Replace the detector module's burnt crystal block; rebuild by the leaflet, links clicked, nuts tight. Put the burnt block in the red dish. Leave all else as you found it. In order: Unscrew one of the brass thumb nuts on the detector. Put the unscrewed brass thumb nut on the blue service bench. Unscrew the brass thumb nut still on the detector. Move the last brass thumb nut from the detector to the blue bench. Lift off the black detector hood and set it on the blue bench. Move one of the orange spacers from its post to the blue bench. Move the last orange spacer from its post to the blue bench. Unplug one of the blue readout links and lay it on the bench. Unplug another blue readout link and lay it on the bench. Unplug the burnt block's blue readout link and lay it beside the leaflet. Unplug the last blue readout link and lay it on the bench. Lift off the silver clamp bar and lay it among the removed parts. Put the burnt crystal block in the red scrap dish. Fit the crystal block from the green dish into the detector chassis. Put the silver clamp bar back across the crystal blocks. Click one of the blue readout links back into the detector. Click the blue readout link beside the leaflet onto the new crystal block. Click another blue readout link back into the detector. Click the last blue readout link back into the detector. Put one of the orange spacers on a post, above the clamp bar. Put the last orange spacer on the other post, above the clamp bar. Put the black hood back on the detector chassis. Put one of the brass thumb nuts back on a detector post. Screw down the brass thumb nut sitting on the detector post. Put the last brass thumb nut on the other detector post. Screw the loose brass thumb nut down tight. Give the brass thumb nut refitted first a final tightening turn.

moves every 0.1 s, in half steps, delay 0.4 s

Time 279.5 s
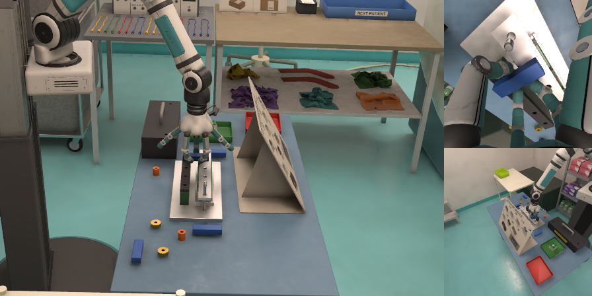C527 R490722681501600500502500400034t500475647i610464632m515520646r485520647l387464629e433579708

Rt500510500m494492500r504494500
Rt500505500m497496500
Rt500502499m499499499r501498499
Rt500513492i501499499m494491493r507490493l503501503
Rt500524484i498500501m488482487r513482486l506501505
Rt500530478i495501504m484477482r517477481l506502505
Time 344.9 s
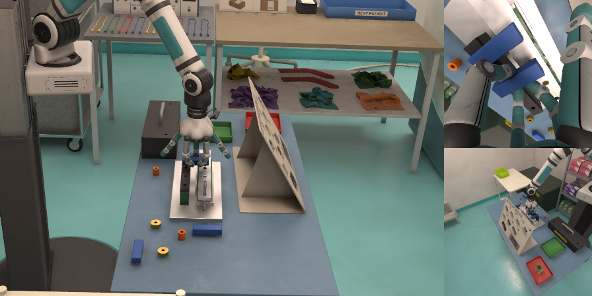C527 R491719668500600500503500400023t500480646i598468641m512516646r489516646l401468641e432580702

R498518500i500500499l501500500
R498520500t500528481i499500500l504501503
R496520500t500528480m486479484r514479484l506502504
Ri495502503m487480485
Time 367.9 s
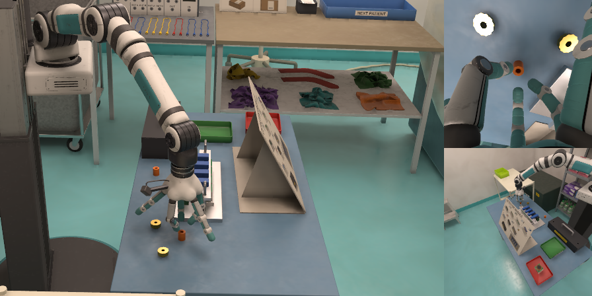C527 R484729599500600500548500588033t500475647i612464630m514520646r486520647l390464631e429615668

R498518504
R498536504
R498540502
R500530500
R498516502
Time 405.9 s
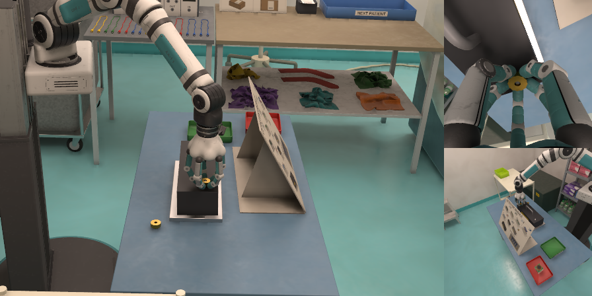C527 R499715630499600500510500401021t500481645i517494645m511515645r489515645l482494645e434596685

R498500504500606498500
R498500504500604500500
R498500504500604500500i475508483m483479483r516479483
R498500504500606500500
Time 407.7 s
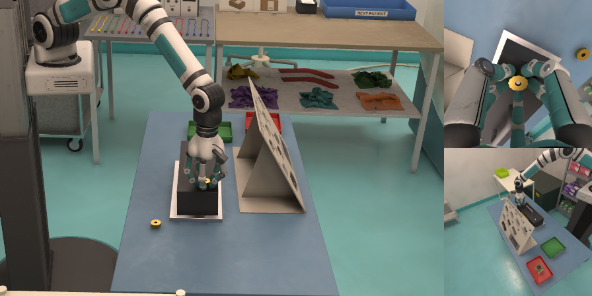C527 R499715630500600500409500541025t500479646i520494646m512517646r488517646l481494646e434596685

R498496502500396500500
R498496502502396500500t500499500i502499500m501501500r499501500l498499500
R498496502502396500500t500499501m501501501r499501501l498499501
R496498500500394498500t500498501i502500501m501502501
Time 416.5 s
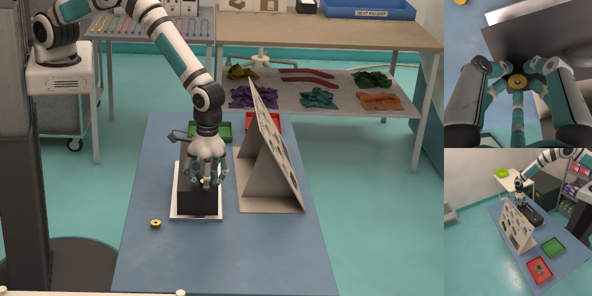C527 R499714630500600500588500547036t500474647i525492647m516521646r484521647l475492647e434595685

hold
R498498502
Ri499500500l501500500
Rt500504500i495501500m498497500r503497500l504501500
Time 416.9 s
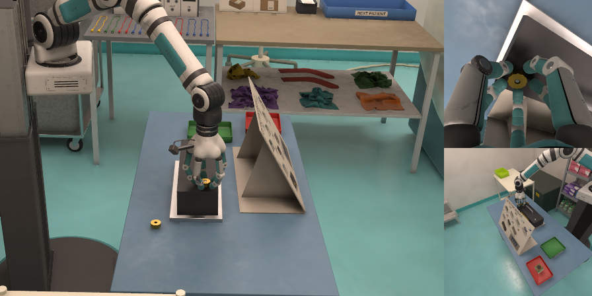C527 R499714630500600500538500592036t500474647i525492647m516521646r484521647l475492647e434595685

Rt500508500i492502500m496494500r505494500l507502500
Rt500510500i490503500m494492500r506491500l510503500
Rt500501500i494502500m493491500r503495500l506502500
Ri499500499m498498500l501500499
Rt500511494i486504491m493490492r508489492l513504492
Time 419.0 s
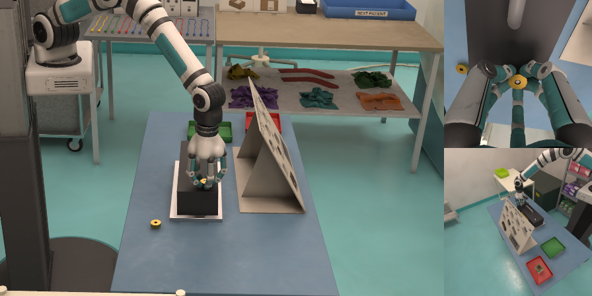C527 R499715630499600500571500429021t500481647i517494647m511514646r489515646l482495646e434596685

R498496504500604500500
R498496504500604500500
R498496504500604500500
R498496504500604500500m481479480r518476479l530504480
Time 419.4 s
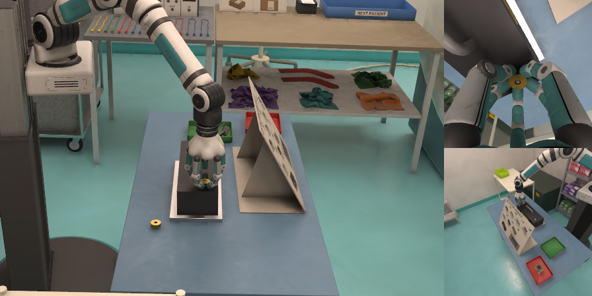C527 R499715630500600500508500400021t500481647i517494647m511514646r489515647l482495646e434596685

R498496504500606500500
R498496504500606500500
R498496504500604500500
R498496502500604500500
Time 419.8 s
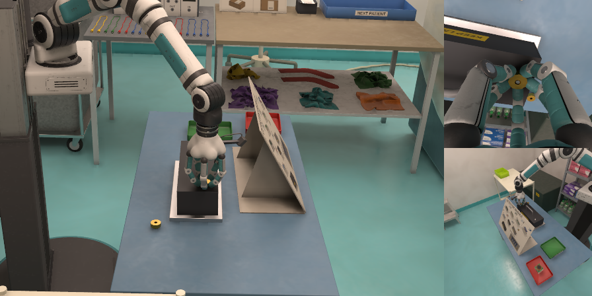C527 R499715630500600500426500432021t500481646i517495647m511515646r489515647l482495646e434596685

R498496502500592500500
R498496502498552500500i471506480m483477481l529507480
Ri470504480r522479480l527510481
Rt500519489i472501483m488478484r521483483l524511484
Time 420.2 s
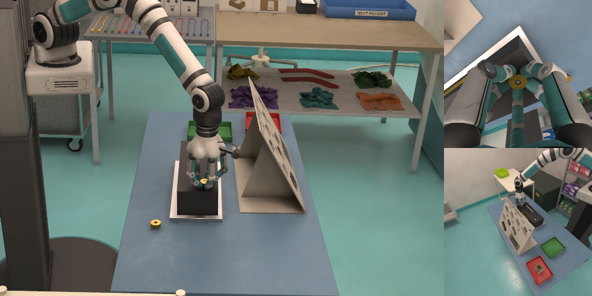C527 R499715630500600501400500506021t500481647i518495647m511515646r489515646l483494646e434596685

R500496502t500521488i469502481m486476482r523481481l526513482
Rt500515493i479503489m490483489r515486489l518509489
Rt500504499i495501498m497496498r503496498l505501498
Rt500499500i500501500m499500500r499499500l500498500
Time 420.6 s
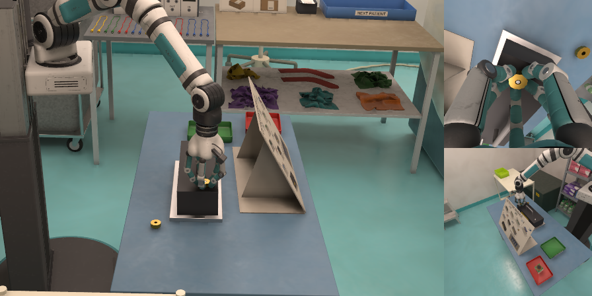C527 R499715630500600500412500548021t500481646i518498646m508517646r486512646l484491646e434595685

Ri500500499m499500499r499499499
R498498502502486500500t500499499i500500499m499500499r499499499l500499499
R498498502502446500500t500499499i500500499m499500499r499500499l500499499
R498498502500412500500t500496499i502499499m501502499r498502499l497499499
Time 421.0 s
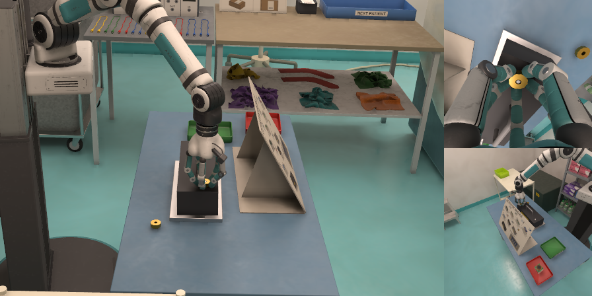C527 R499715630500600500412500547023t500481647i520497647m510517647r487514647l483492647e434595685

R498498502500398500500t500494500i505496499m505504499r498506499l493499500
R496498502500396498500t500496500i505495499m507503499r499507500l493501500
R496498502500396498500i503496500m506502500r500505501
R496496502500396500500m502500501r501503501l498502501
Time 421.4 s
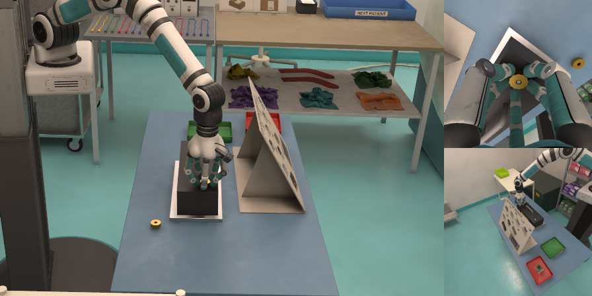C527 R499715630500600501402500521026t500479646i522498647m509519647r484514646l482490646e434596685

R498496502500394500500m500499501
R498498500500394500500i499499500
R498498500500396500500
R498498502500396500500
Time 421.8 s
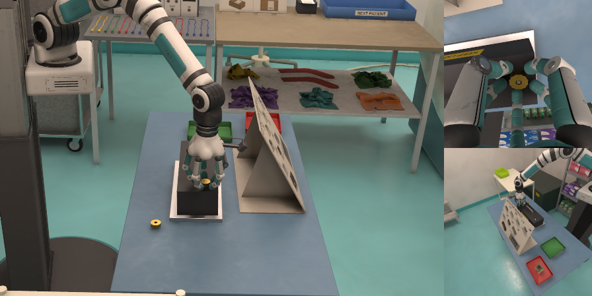C527 R499715630500600500417500445037t500474646i526493646m516522646r483521646l476491646e434596685

R498498502500396500500
R498498502500396500500
R498498502500396500500
R498496502500396500500
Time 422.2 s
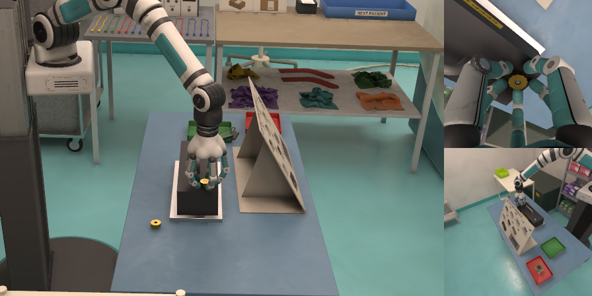C527 R499715630500600500483500402036t500474646i525492646m515521646r484521647l475492647e434596685

R498496502500396500500
R498498502500396500500
R498498500500398500500
R496498500500400500500
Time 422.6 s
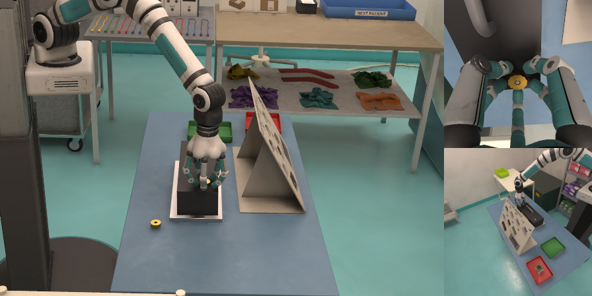C527 R499715630499600500551500414036t500474646i525492646m515521646r484521647l475492647e434596685

R496498502500400500500
R498496502500400500500
R498496502500400500500
R498498502500400500500
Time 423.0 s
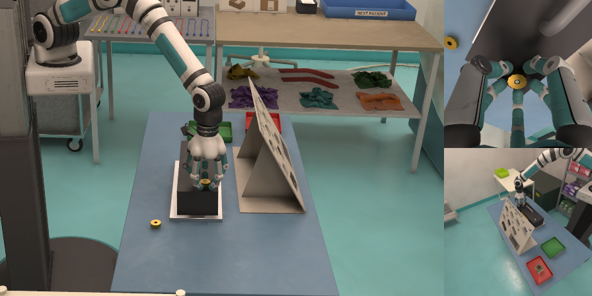C527 R499715630500600500597500476036t500474646i525492646m515521646r484521647l475492647e434596686

R498498502500402500500
R498498502500404500500
R498498502500434500500
hold
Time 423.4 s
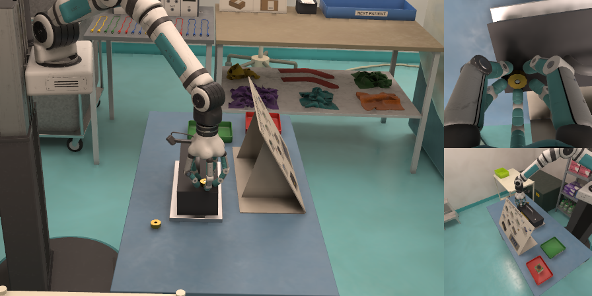C527 R499715630500600500586500551036t500474646i525492646m515521646r484521647l475492647e434595686

hold
hold
R498496500500500500500t500502500i498501500m499498500r502498500l503501499
Rt500506500i495502500m497495500r504495500l507502499
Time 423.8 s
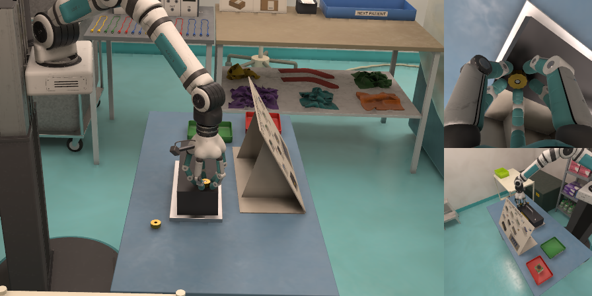C527 R499715630500600500537500593036t500474646i525492646m515521646r484521647l475492647e434596685

Rt500509500i492503500m495493500r506493500l510503500
Rt500510500i490503500m493491500r507491500l510503500
Rt500503498i495502497m496495497r504495497l505502497
R498500504500506498500t500511492i484505489m490486489r510486489l516505488
R498500504500542500500t500519486i473508480m484477479r516477479l527509479
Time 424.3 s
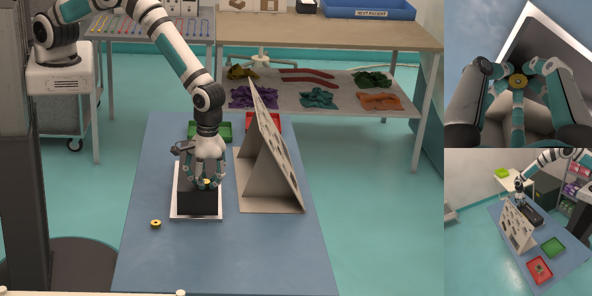C527 R499714630500600500536500593032t500477646i523493646m515520647r486520647l478493646e434596685

R498496502500580500500t500521486i472509479m483477479r516477479l528509478
R498496502500596500500i473510481m484478481r515478481l527509480
R496494502500600500500i474511481
R498494502500600500500
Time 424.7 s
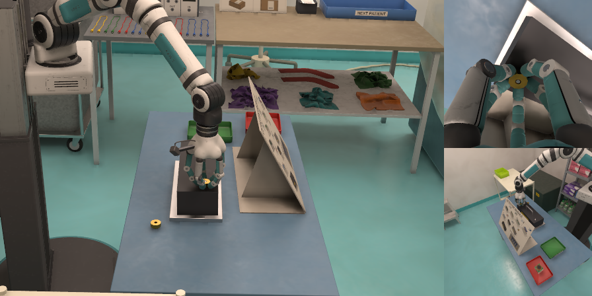C527 R499715630500600500542500591021t500481646i519493646m511515646r490515646l482494646e434596685

R498494504500600500500
R498494504500600500500
R498494504500600500500
R498494504498602500500
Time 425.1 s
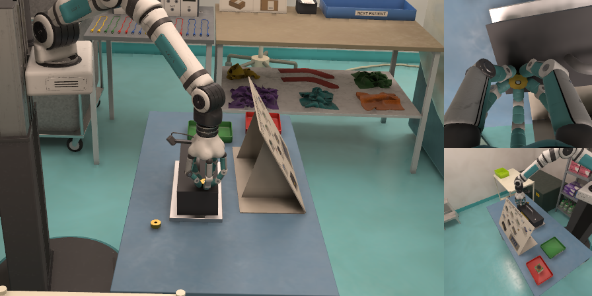C527 R499715630500600500592500539021t500481645i518493645m511515645r490515645l483494645e434596685

R498494504498602500500r514477482
R498494504500604498500
R500494502500604498500
R500494502500604500500
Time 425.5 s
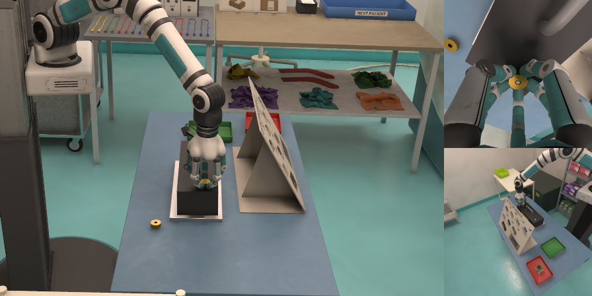C527 R499715630499600500593501464021t500482645i518493645m511515645r490515645l483494645e434596685

R500494502500604500500t500519488i475510482m486476481r514476481l527510480
R500494502500606500500
R500494502500606500500
R500494502500604498500
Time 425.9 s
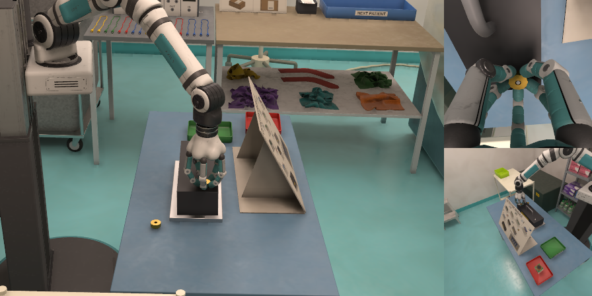C527 R499715630500600500539500408021t500482645i518494645m510515645r489515645l483494645e434596685

R500494502500604498500
R500494502500604500500
R500494502500604500500
R500494502498606500500
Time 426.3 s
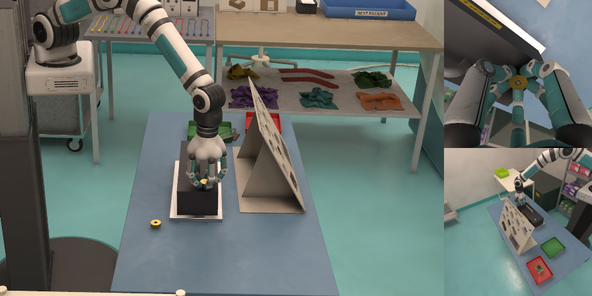C527 R499715630499600500461500408021t500482645i518494645m511515645r489515645l483494645e434596685

R498494502498606500500
R498494502500604498500
R498494502500604498500
R498494502500576500500
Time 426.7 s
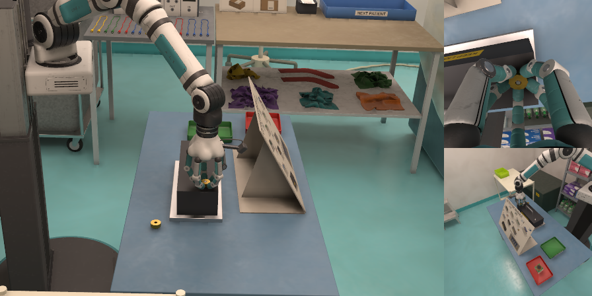C527 R499715630500600501406500465021t500482645i518494645m511515645r489515645l483494645e434596685

R498494502500534500500
hold
hold
Rt500514492i481508488m489483488r510482488l520507487
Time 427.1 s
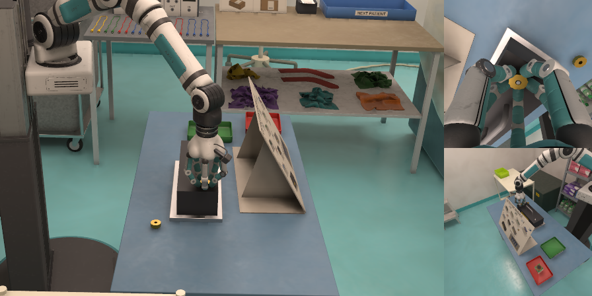C527 R499715630500600500406500534021t500482645i518494645m511515645r490515645l483494645e434596685

Rt500504498i494502497m497495497r503494497l506502497
Rt500499500i501500500m501500500r500501500l499500500
R498496502
Rm500500499r500500499
R498494502t500500499i500500499m500500499r499500499l500500499
R498478502t500497499i502499499m501502499r498502499l497499499
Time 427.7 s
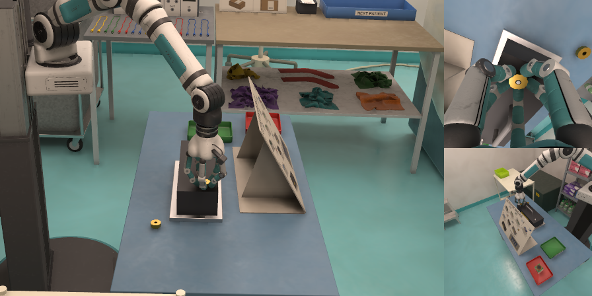C527 R499715630500600500412500547022t500481645i519493645m512516646r489515646l482494646e434596685

R496460500500494500500t500494500i505498500m503505500r495505500l494498500
R484446494500464500500t500493501i506498501m504506501r496505501l493498501
R470442487500434500500t500496501i504499501m503504501
R458458479500418500500t500498501i502500501
R448480473500412500500r499501501l499500501
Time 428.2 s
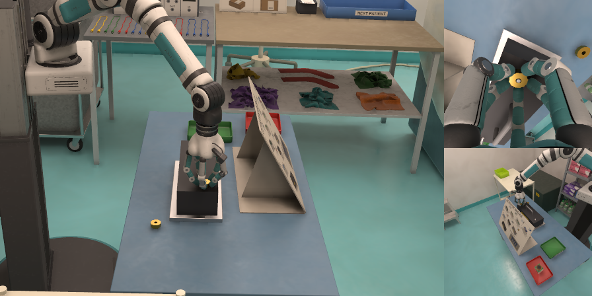C527 R499713630500600500412500547026t500479645i521493645m513517645r488517645l480493645e434595686

R446494471500410500500
R446500473500408500500
R446506473500406500500
R448510475500406500500
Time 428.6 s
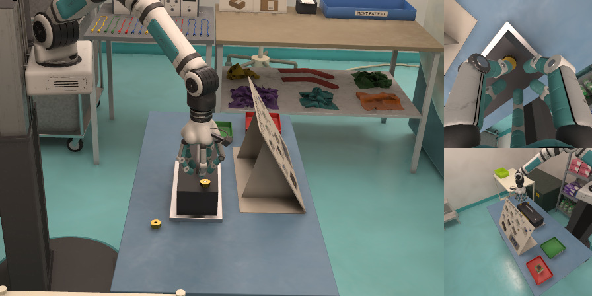C527 R495703628500600500401500514038t500473646i526491646m516522646r484522646l474491646e428588687

R452516477500406500500
R454522477500406500500
R458530479498406500500
R462540483498406500500
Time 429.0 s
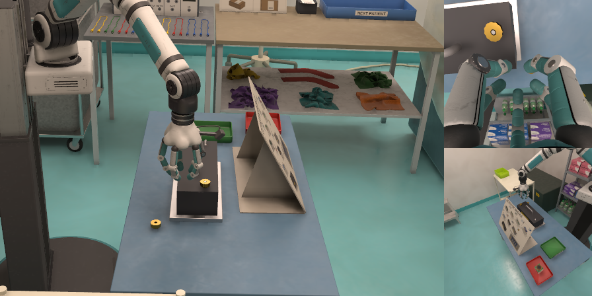C527 R483703622500600500415500447039t500472646i526491646m516522646r484522647l474491647e423586684

R468550487500406500500
R474556488500408500500
R484558492500414500500
R490556496498426500500
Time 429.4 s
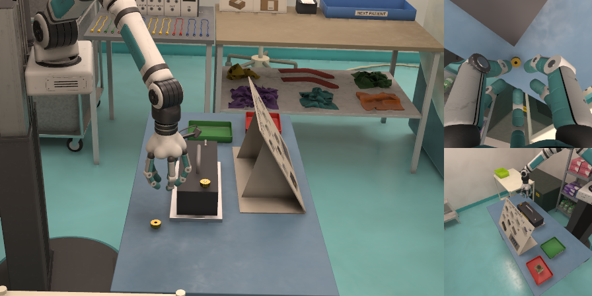C527 R472708615500600500480500402039t500472646i526491646m516522646r484522647l474491647e420587680

R494546500498456500500
R496532502500484500500
R498514502
hold
